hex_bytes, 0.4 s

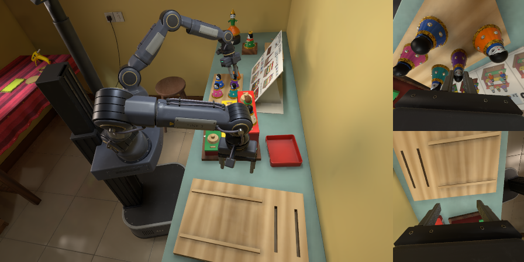R 59 648 434, 0 100 1, -97 0 25, 86. L 132 772 1155, 20 94 -29, 83 0 56, 22. Base. Camera 1670, -9 72 69, 99 12 0

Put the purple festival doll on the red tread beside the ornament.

8008008008008008003757DF7FF7BA800800800DBE800800800
